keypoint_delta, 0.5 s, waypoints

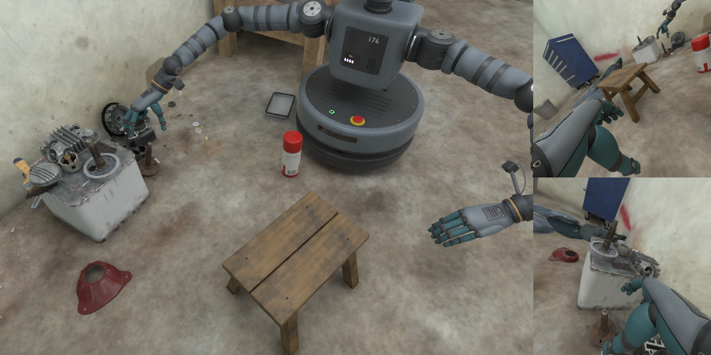R -389 780 880, -7 96 -29, -84 -21 -50, 94, tips 15 -7 124, 24 101 125, 6 103 125, -10 40 66, -21 39 60. L 468 768 485, -32 94 7, 93 30 20, 84, tips 15 3 125, 22 -96 126, 4 -97 126, -12 -97 121, -28 -96 107. Camera 972, 0 76 65, 100 0 0

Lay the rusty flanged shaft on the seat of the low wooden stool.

R487571489459488475542509524t500528501i500474500m500475500r500500500l500500500 L500500500496499499504501501t500500500i500500500m500500500r500500500l500498500
